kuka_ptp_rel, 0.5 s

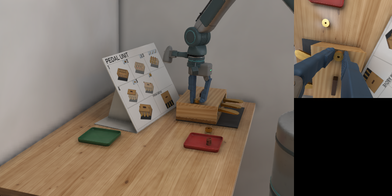R joints -62 43 98 1 40 66, 299 505 93, -1 -1 -100, 8 100 -1, 24. Torso joints 253. Base. Camera -1160 123 561, 89 35 -30, 38 -93 2

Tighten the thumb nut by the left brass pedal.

PTP_REL {A1 1.15, A2 -0.20, A3 0.50, A4 -0.20, A5 -0.21, A6 62.66}
GRIP(20.4)
